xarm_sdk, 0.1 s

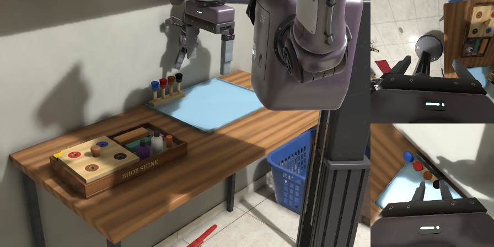R 311 -628 150, 33 -1 -94, 0 -100 1, 37. L 271 130 418, 0 0 -100, 52 -85 0, 110. Base. Camera 366 1067 734, -5 -89 -44, -100 5 1
right.set_servo_cartesian([310.5, -628.1, 149.6, 179.2, -19.4, 0.3])
right.set_gripper_position(285)
left.set_servo_cartesian([271.0, 130.0, 418.4, 180.0, 0.1, 31.6])
left.set_gripper_position(850)
base.move(0.0, 0.0, 0.0)

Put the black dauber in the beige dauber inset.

right.set_servo_cartesian([303.6, -642.3, 132.4, 179.8, -19.8, -3.0])
left.set_servo_cartesian([271.1, 130.0, 418.4, 180.0, 0.1, 31.5])
